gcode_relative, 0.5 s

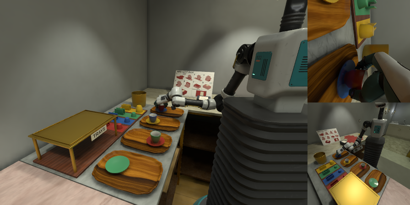R 455 -493 43, -6 -69 -72, 100 -8 0, 43, tips 15 17 124, 24 75 125, 6 75 125, -10 41 60, -21 40 54. Base. Camera 523 582 445, -1 -95 -32, -100 0 2

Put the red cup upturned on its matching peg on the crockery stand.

G91 G1 X0.2 Y-1.8 Z6.9 A31.4 B-2.4 C-0.4 S29.5
M100 (thumb) -2.5 -24.6 8.2
M100 (index) 1.0 11.6 3.3
M100 (middle) 0.6 12.8 3.8
M100 (ring) -0.8 1.7 -2.0
M100 (little) -1.0 0.7 -2.8
